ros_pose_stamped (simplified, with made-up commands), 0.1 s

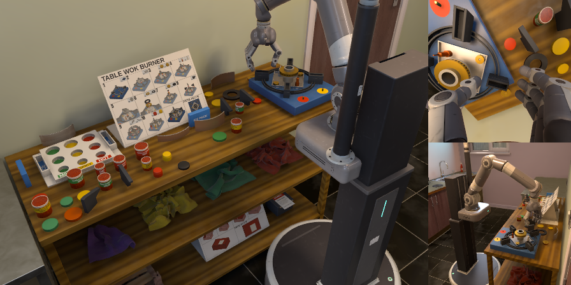R 630 -38 157, -2 0 -100, 48 88 -1, 77, tips 0 -51 176, 30 48 178, 0 49 178, -30 48 179. Base. Camera -755 1002 1010, 70 -39 -60, -51 -86 -4
pose: {position: {x: 0.6301, y: -0.0383, z: 0.1572}, orientation: {x: -0.245, y: -0.969, z: 0.000, w: 0.011}}
gripper: {position: 0.0768}
thumb: {thumb_x: 0.0000, thumb_y: -0.0511, thumb_z: 0.1761}
index: {index_x: 0.0303, index_y: 0.0485, index_z: 0.1782}
middle: {middle_x: 0.0000, middle_y: 0.0490, middle_z: 0.1783}
ring: {ring_x: -0.0303, ring_y: 0.0480, ring_z: 0.1785}
base: {forward: 0.0000, left: 0.0000, turn_left: 0.000}

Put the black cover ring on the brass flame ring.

pose: {position: {x: 0.6504, y: 0.0094, z: 0.1411}, orientation: {x: -0.254, y: -0.967, z: -0.004, w: 0.006}}
gripper: {position: 0.0717}
thumb: {thumb_x: 0.0000, thumb_y: -0.0501, thumb_z: 0.1761}
index: {index_x: 0.0303, index_y: 0.0474, index_z: 0.1782}
middle: {middle_x: 0.0000, middle_y: 0.0480, middle_z: 0.1783}
ring: {ring_x: -0.0303, ring_y: 0.0470, ring_z: 0.1785}
